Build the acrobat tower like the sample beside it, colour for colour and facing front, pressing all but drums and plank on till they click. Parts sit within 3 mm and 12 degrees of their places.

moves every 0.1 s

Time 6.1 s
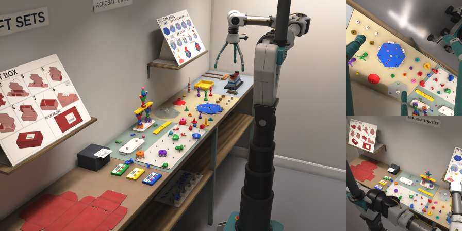C524 R589674830500600500461500408175t500404700i583548700m417548700e675604796

R500499498
B497503500
B489510500
R501498497 B483517500
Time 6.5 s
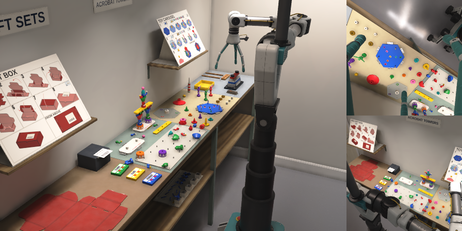C524 R591675828501600499461500408175t500404700i583548700m417548700e676604794

B484516500
R500495494
hold
hold
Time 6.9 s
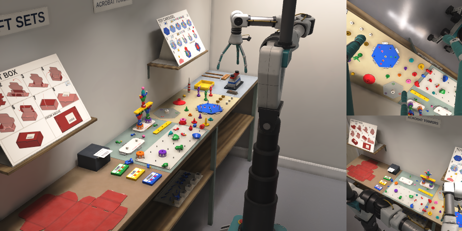C524 R592674821500600501461501408175t500404700i583548700m417548700e678604788

hold
hold
hold
hold
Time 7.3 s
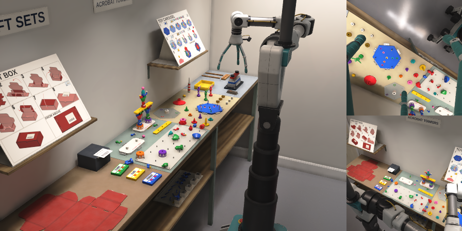C524 R593675823500600500461500408175t500404700i583548700m417548700e678604789

hold
hold
hold
hold
R499495504502499501500
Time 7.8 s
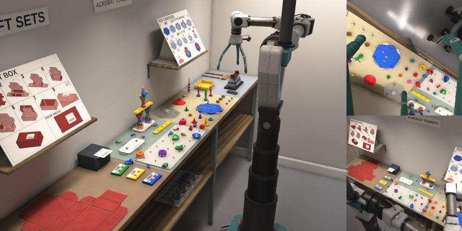C524 R592674822500600500461500408175t500404700i583548700m417548700e678604789

R496491510505497503500
R493485519510494505500
R490479527513492507500
R488473534517490508500
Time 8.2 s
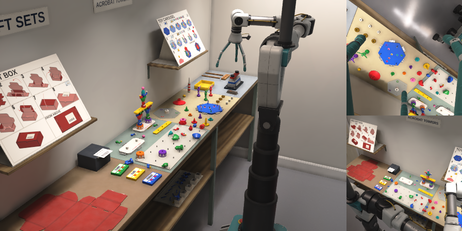C524 R590671828496600507466506406175t500404700i583548700m417548700e679604788

R487468539520489509500
R486465541522488509500
R486463541523488508500
R486460540524487508500
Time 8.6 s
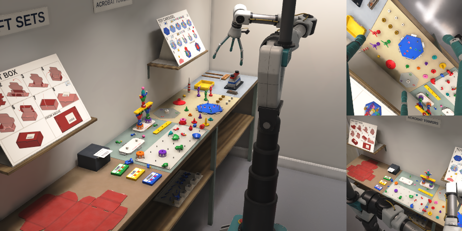C524 R585661842485595527476523406175t500404700i583548700m417548700e680603787

R487458539524487507500
R487456537524487507500e508500494
R489454535524488506500e509503494
R489452532525488505500
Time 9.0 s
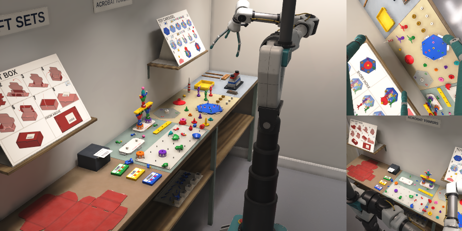C524 R581648855474585546486544411175t500404700i583548700m417548700e682603785

R490451530525489504500
R490449527526489503500
R491448524526489503500
R492446522526489502500
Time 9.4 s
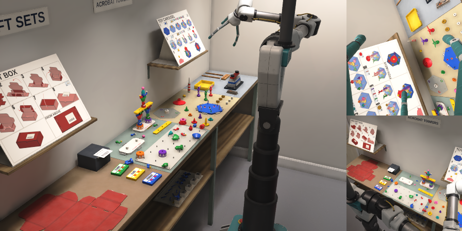C524 R577632866465569563494565425175t500404700i583548700m417548700e684603784

R493446519526489501500e508501494
R494444516526490500500e507503495
R494444513526490500500
R494444509526490500500
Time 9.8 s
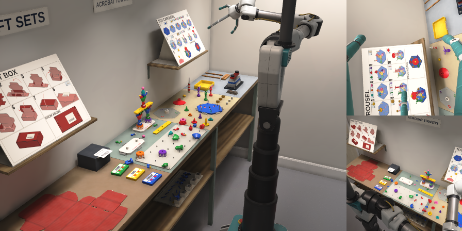C524 R574615872457551575501583444175t500404700i583548700m417548700e686603782

R494444506526491499500
R495444503527491498500
R495444501527492498500e507504495
R495445498527492498500e507505495
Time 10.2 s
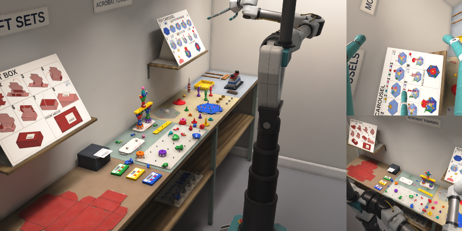C524 R572597875450530581507595469175t500404700i583548700m417548700e688603781

R495445495527492497500e506506496
R494446492527492497500e505504496
R494447489527492496500e503504497
R494448486526493496500e503506498
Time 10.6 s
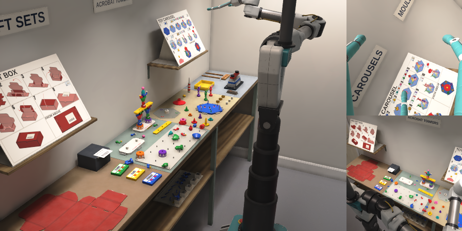C524 R570580874444509582512599497175t500404700i583548700m417548700e689604780

R494448483526493496500e503506498
R494450480526493496500e504508498
R493452477527492496500e501509499
R492454473527492495500e500511500
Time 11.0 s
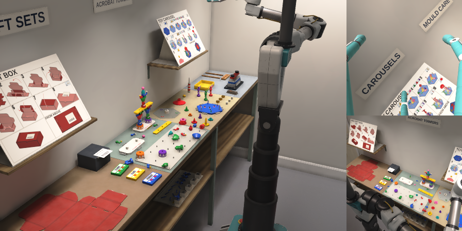C524 R568563868438490578516596525175t500404700i583548700m417548700e690606779

R491456471527492495500e499512501
R489458467526492495500e498512502
R488459465526492495500e499510502
R487462462526491495500e497511503
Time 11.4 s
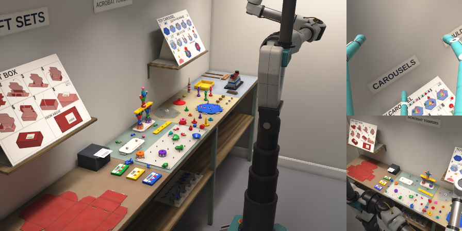C524 R564550859431474567518584551175t500404700i583548700m417548700e690608780

R486464459526491495500e495510504
R485467455525490494500e494512505
R483470452524489494500e494512506
R483473449524487494500
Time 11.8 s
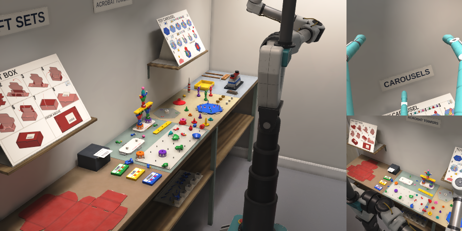C524 R559539846423463552517567573175t500404700i583548700m417548700e688610781

R482476446524486494500
R482480444523484494500
R481482442522483495500
R480485440521482495500
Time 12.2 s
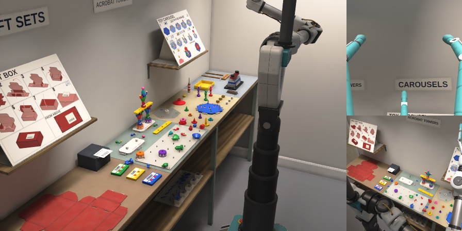C524 R553532828414458530508546588175t500404700i583548700m417548700e686613783

R480488438520481495500
R479491437520481496500
R480493436519480496500
R480496434519480496500
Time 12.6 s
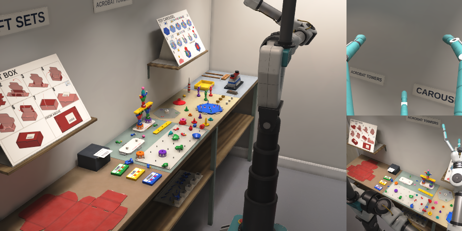C524 R546530808409459504491527596175t500404700i583548700m417548700e680616788

R480498433518479496500
R481501432518479496500
R482502432518479496500
R482505433519480496500
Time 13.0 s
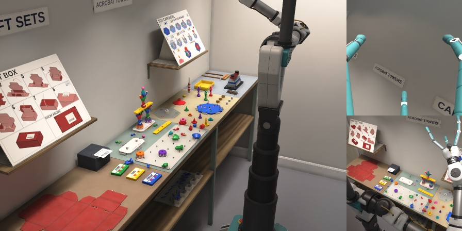C524 R540531787409465477472510595175t500404700i583548700m417548700e672615793

R483507433519480496500
R483510433519480496500
R484512434519480495500
R485514435520481495500
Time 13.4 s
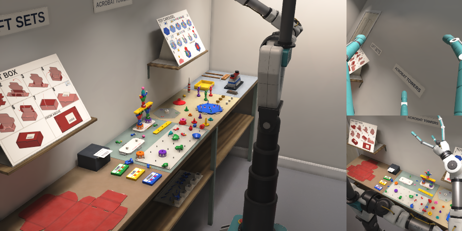C524 R535534765416476452452493588175t500404700i583548700m417548700e663611797

R486516436520481494500
R486519437520482494500
R487521439520482493500
R488524441521483493500
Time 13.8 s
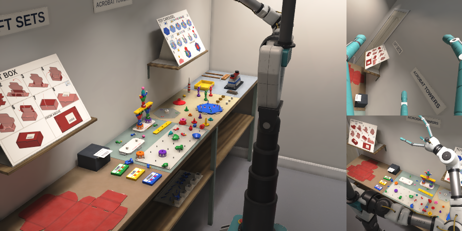C524 R531541745426492434436480574175t500404700i583548700m417548700e650606801

R489525442522484493500
R490527445522484493500
R490528447522485492500e457478503
R491530450522485492500e458475500
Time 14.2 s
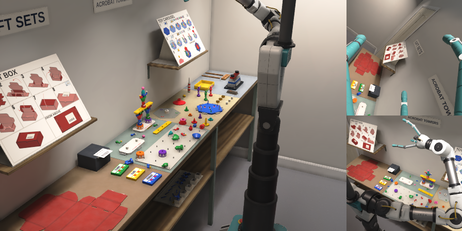C524 R528551728438514423423470556175t500404700i583548700m417548700e636599803

R491531452523486492500
R492532455523487492500
R493533457523488492500
R493533460524488492500
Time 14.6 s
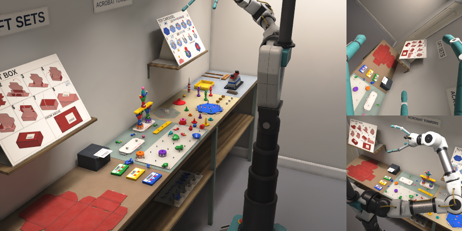C524 R526562714452537421413466537175t500404700i583548700m417548700e622591802

R493534463524489492500
R493534465525489492500e460470486
R493532468524490493500e464471485
R495523477518493495500
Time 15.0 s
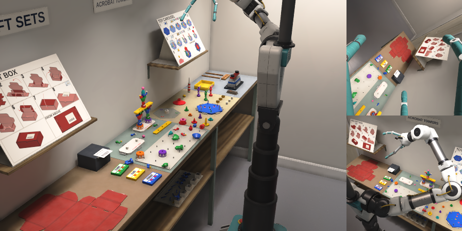C524 R524574704465560428407467518175t500404700i583548700m417548700e609582798

R498513486
hold
hold
hold
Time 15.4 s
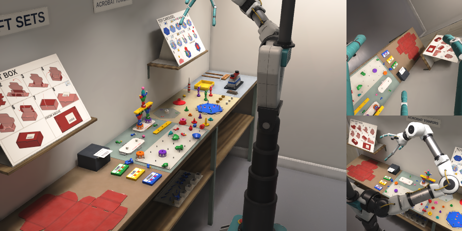C524 R524578702469567433406468511175t500404700i583548700m417548700e605578796

hold
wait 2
R501499497
R501498495
hold
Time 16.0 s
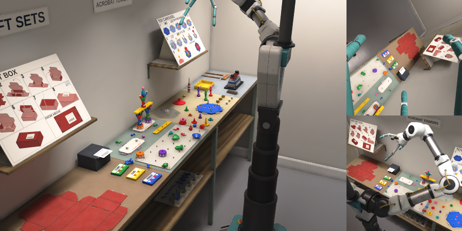C524 R524578702469567433406468511175t500404700i583548700m417548700e605578796

hold
hold
hold
R499509491507498498500
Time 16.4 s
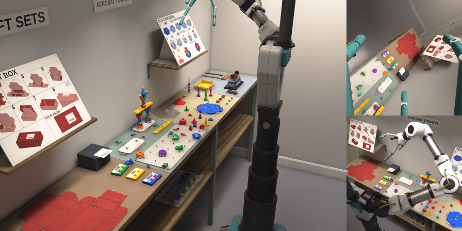C524 R524578701469567433406468511175t500404700i583548700m417548700e604578796

R496518484515495496500
R493527478522493495500
R491529476525493494500
R491530477526493494500e467468470
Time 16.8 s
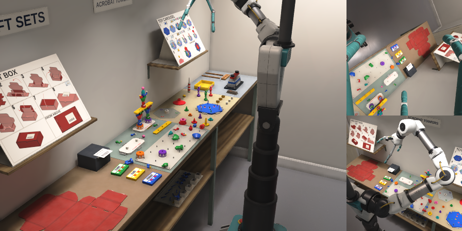C524 R522587696477581446404472499175t500404700i583548700m417548700e596571790

R492529480526494495500
R493527482527494496500
R492526483527495496500
R491525484527495496500
